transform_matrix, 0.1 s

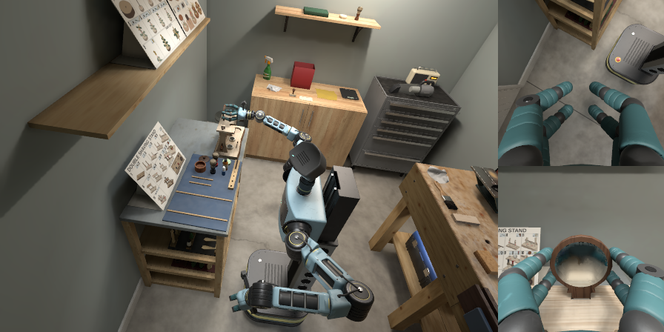R 506 -621 274, 100 -2 -2, -2 -100 1, 70, tips 19 -43 131, 19 44 132, -19 42 131, -19 -42 131. L 263 419 103, 24 -26 -93, -87 -48 -9, 21, tips 19 18 131, 19 -19 131, -19 -19 131, -19 18 131. Base. Camera 305 821 1155, 0 -74 -67, -99 -10 11
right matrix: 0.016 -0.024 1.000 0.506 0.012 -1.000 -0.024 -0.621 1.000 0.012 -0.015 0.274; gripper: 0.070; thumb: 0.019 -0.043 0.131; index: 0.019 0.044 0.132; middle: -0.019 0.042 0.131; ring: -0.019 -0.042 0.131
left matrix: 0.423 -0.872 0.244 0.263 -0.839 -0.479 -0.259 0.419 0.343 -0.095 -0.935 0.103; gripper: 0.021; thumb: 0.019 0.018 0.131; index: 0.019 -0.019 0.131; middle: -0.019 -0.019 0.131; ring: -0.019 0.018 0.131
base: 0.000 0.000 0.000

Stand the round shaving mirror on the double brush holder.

right matrix: 0.018 -0.025 1.000 0.506 0.014 -1.000 -0.025 -0.620 1.000 0.014 -0.018 0.267; gripper: 0.055; thumb: 0.019 -0.029 0.130; index: 0.020 0.020 0.129; middle: -0.018 0.017 0.128; ring: -0.018 -0.018 0.128
left matrix: 0.424 -0.873 0.242 0.263 -0.838 -0.480 -0.260 0.419 0.343 -0.092 -0.935 0.103; thumb: 0.019 0.019 0.132
